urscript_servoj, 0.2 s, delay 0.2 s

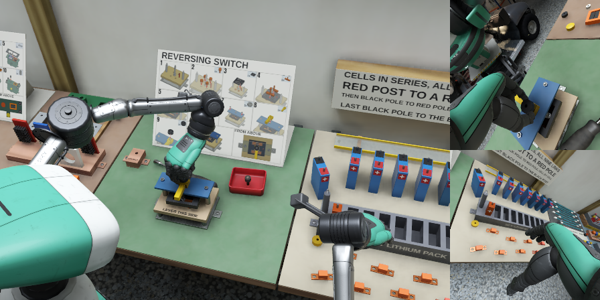R joints 73 65 -38 109 -114 90 -147, 535 -308 1069, 0 0 -100, 100 0 0, 96, tips 15 -12 123, 21 106 124, 4 106 125, -13 107 122, -28 104 102. L joints 115 25 -112 65 129 -115 -148, 501 178 981, 0 0 -100, 99 -12 0, 12, tips 15 -27 124, 15 -64 125, 7 -45 62, -10 -43 56, -22 -42 51. Torso joints 224. Base. Camera -41 -550 1926, 50 52 -69, 68 -73 -5
servoj([1.2755, 1.1331, -0.6705, 1.8979, -1.9818, 1.5626, -2.5705]) # right
rq_move(0) # right
set_thumb([0.015, -0.012, 0.123]) # right
set_index([0.021, 0.106, 0.124]) # right
set_middle([0.004, 0.106, 0.125]) # right
set_ring([-0.013, 0.107, 0.122]) # right
set_little([-0.028, 0.104, 0.102]) # right
servoj([2.0061, 0.4353, -1.9629, 1.1341, 2.2458, -2.0045, -2.5823]) # left
rq_move(222) # left
set_thumb([0.015, -0.027, 0.124]) # left
set_index([0.015, -0.064, 0.125]) # left
set_middle([0.007, -0.045, 0.062]) # left
set_ring([-0.010, -0.043, 0.056]) # left
set_little([-0.022, -0.042, 0.051]) # left
set_torso([0.224])
set_base([0.000, 0.000, 0.0000])

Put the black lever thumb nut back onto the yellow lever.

servoj([1.2711, 1.1324, -0.6737, 1.8980, -1.9848, 1.5588, -2.5692]) # right
servoj([1.9923, 0.5120, -1.9549, 1.1353, 2.3779, -1.8859, -2.2553]) # left
rq_move(211) # left
set_thumb([0.015, -0.025, 0.124]) # left
set_index([0.015, -0.067, 0.125]) # left
set_torso([0.226])
set_base([0.000, 0.000, 0.0003])
